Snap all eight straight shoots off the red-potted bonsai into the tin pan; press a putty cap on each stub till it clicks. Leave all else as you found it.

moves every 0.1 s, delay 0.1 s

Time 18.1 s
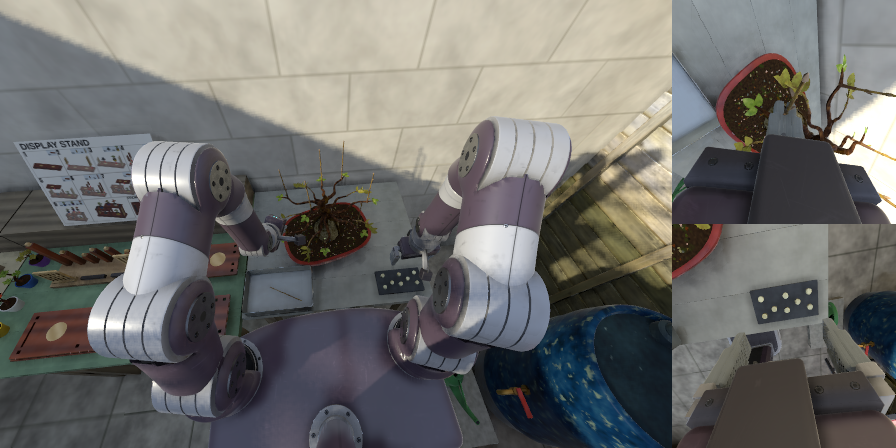C556 R557673335503599514599495513094e550550306 L457668360505574567532435569003e452558307

L497499507518492491500
L496498507517492491500
L495498506517492490500
L495498506515494491500
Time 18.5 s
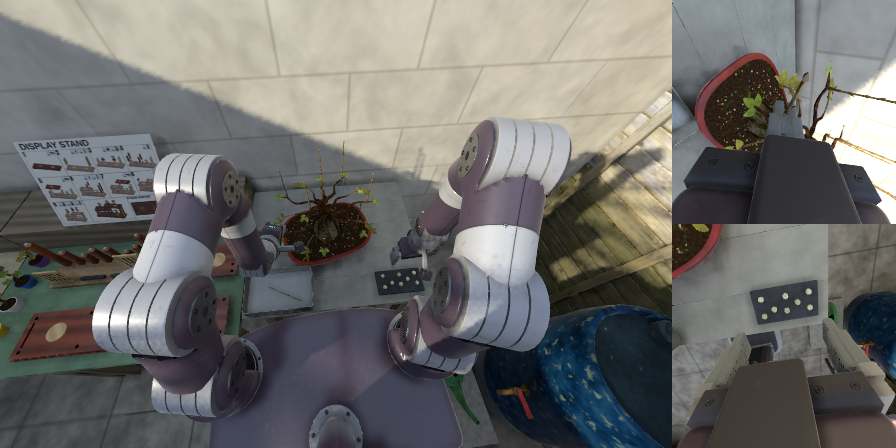C556 R556673335503599514599495513094e550550306 L456668360506557582518419555003e452567310

L496498506510496494500
hold
hold
hold
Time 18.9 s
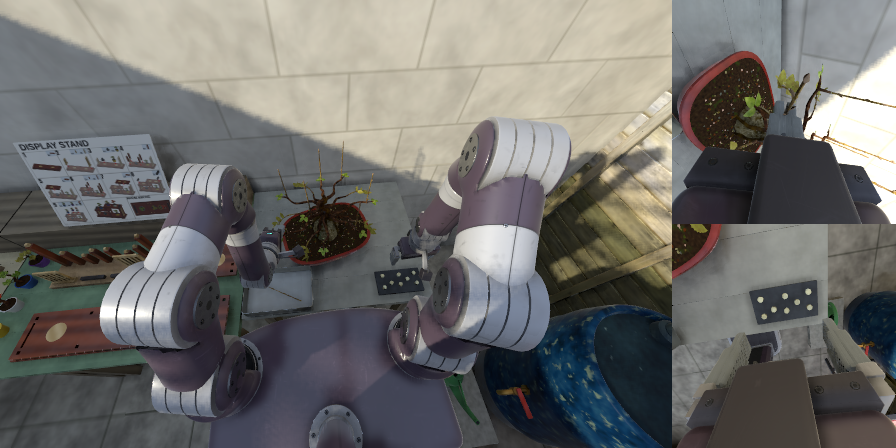C556 R556673335503599514599495513094e550550306 L455668360505547588511412546003e452573313

L497499506503495492500
L497500505503492485500
L497501505502491482500
L499504500500492483500
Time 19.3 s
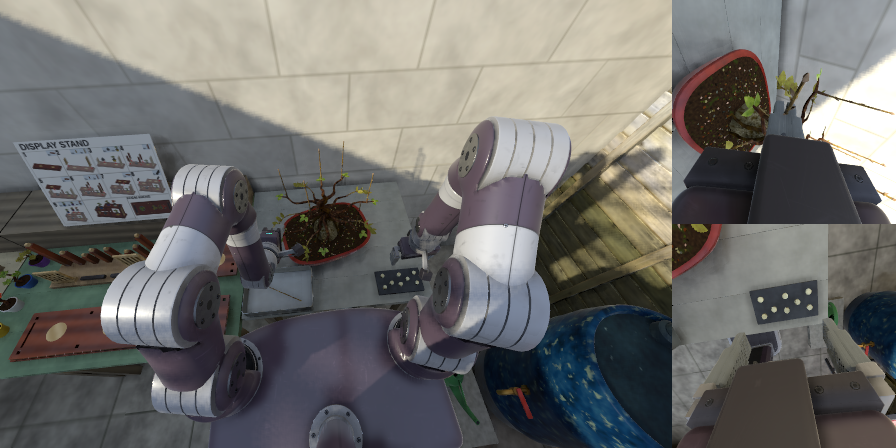C556 R556673335503599514599495513094e550550306 L455668361505545589500411545003e452574313

L501502498499492485500
L502502496499492485500
L502502496499493485500
L501502498500493484500
